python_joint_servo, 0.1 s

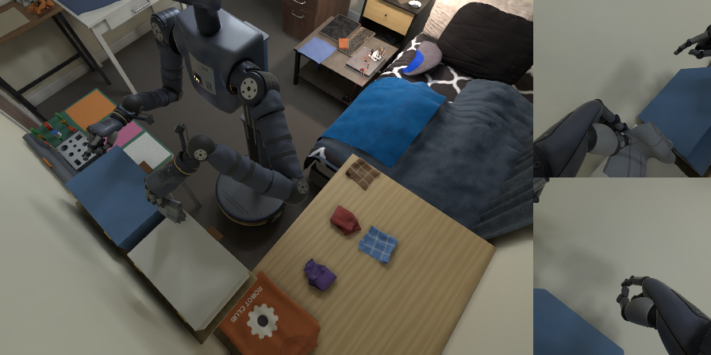R joints 10 12 -22 129 -7 -41 20, 554 -75 495, 80 25 -55, 53 16 83, 0, tips 32 78 95, 28 110 121, 5 40 64, -10 37 59, -22 37 54. L joints 41 56 -17 133 54 -81 33, 500 228 549, 33 -10 -94, -90 29 -34, 0, tips 16 -38 125, 22 -52 126, 2 -52 126, -13 -47 121, -28 -49 109. Torso joints 940. Base. Camera 501 691 1310, -30 -32 -90, -68 73 -3
right.servo_j([0.168, 0.210, -0.391, 2.251, -0.119, -0.722, 0.345])
right.gripper.move(0.000)
right.move_thumb(0.032, 0.078, 0.095)
right.move_index(0.028, 0.110, 0.121)
right.move_middle(0.005, 0.040, 0.064)
right.move_ring(-0.010, 0.037, 0.059)
right.move_little(-0.022, 0.037, 0.054)
left.servo_j([0.710, 0.977, -0.302, 2.328, 0.945, -1.415, 0.571])
left.gripper.move(0.000)
left.move_thumb(0.016, -0.038, 0.125)
left.move_index(0.022, -0.052, 0.126)
left.move_middle(0.002, -0.052, 0.126)
left.move_ring(-0.013, -0.047, 0.121)
left.move_little(-0.028, -0.049, 0.109)
torso.move(0.940)
base.move(0.000, 0.000, 0.000)

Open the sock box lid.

right.servo_j([0.101, 0.204, -0.412, 2.203, -0.265, -0.511, 0.442])
left.servo_j([0.681, 0.996, -0.275, 2.333, 0.949, -1.393, 0.575])
left.move_thumb(0.020, -0.076, 0.106)
left.move_index(0.018, -0.030, 0.116)
left.move_middle(0.004, -0.041, 0.120)
